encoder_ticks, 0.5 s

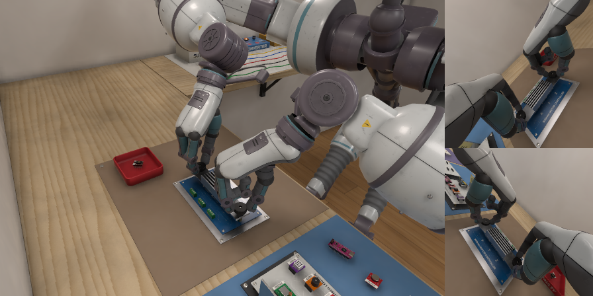R joints -22 121 61 137 62 -63 75, 621 -162 905, 3 0 -100, 98 19 3, 9, tips 21 37 153, 23 77 154, 9 55 79. L joints 109 39 -65 125 60 -81 44, 657 -14 906, 3 -1 -100, -81 59 -3, 10, tips 21 -34 153, 24 -74 155, 9 -55 79. Torso joints 275. Camera 985 247 1322, -60 -56 -57, -69 72 2
1799,3421,2741,3605,2752,1329,2898,9,21,37,153,23,77,154,9,55,79,3293,2487,1310,3467,2725,1121,2545,10,21,-34,153,24,-74,155,9,-55,79,275

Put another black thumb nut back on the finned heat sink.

1799,3421,2741,3605,2751,1329,2899,17,21,31,153,22,83,155,9,55,78,3293,2487,1310,3467,2725,1121,2546,21,21,-27,153,23,-84,154,9,-55,81,275
